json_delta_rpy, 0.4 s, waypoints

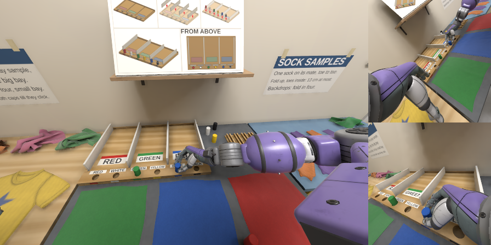R 455 -167 44, 9 69 -72, 98 -18 -4, 18, tips 15 29 124, 24 63 125, 6 61 125, -10 42 57. L 400 300 202, 0 0 -100, -64 77 0, 96, tips 15 12 123, 21 -106 124, 4 -106 125, -13 -107 122. Base. Head -28 36. Camera 174 -41 493, 71 -38 -59, -47 -88 0

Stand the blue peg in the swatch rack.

{"right": {"position": {"x": 0.0, "y": 0.4, "z": -0.2}, "grip": 0.16, "thumb": {"thumb_x": 0.0, "thumb_y": 0.8, "thumb_z": 0.2}, "index": {"index_x": -0.1, "index_y": 0.2, "index_z": 0.1}, "middle": {"middle_x": 0.1, "middle_y": 0.2, "middle_z": 0.2}, "ring": {"ring_x": 0.0, "ring_y": 1.0, "ring_z": -1.1}}, "left": {"position": {"x": -0.1, "y": -0.1, "z": -0.1}}, "base": {"forward": 0.1, "left": 0.0, "turn_left": 0.0}}
